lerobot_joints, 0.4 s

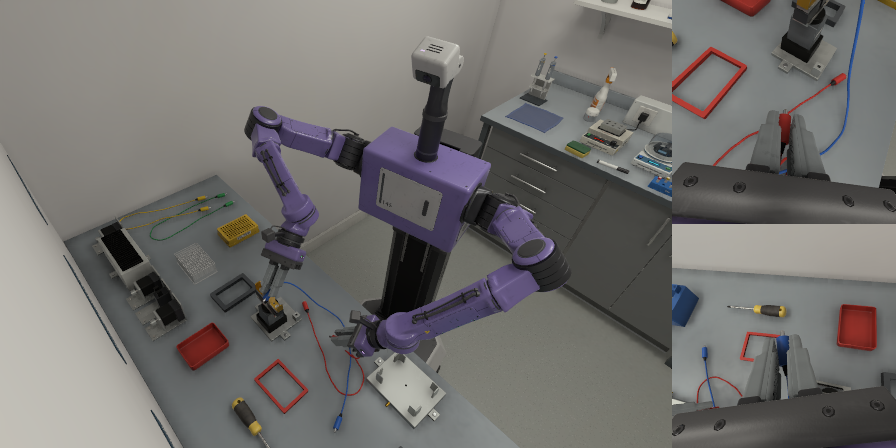R joints 125 44 61 116 45 65 58, 590 -128 1106, 74 11 -67, 14 -99 -1, 14. L joints 120 32 36 103 14 -25 93, 522 41 961, 15 -74 -65, -98 -20 1, 13. Torso joints 777. Base. Camera 1011 349 1933, -60 -41 -69, -58 81 3
{"right_j1.pos": 124.7, "right_j2.pos": 44.4, "right_j3.pos": 61.3, "right_j4.pos": 115.9, "right_j5.pos": 45.5, "right_j6.pos": 65.3, "right_j7.pos": 58.0, "right_grip.pos": 14, "left_j1.pos": 120.1, "left_j2.pos": 32.2, "left_j3.pos": 35.8, "left_j4.pos": 103.4, "left_j5.pos": 14.0, "left_j6.pos": -24.8, "left_j7.pos": 92.6, "left_grip.pos": 14, "t1.pos": 776.6, "forward.pos": 0.0, "left.pos": 0.0, "turn_left.pos": 0.0}

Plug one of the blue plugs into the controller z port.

{"right_j1.pos": 130.1, "right_j2.pos": 55.6, "right_j3.pos": 58.0, "right_j4.pos": 123.4, "right_j5.pos": 45.0, "right_j6.pos": 68.0, "right_j7.pos": 54.0, "right_grip.pos": 0, "left_j1.pos": 104.7, "left_j2.pos": 25.9, "left_j3.pos": 48.5, "left_j4.pos": 102.5, "left_j5.pos": 8.1, "left_j6.pos": 21.0, "left_j7.pos": 92.1, "left_grip.pos": 0, "t1.pos": 776.8, "forward.pos": -0.1, "left.pos": 0.0, "turn_left.pos": 0.0}
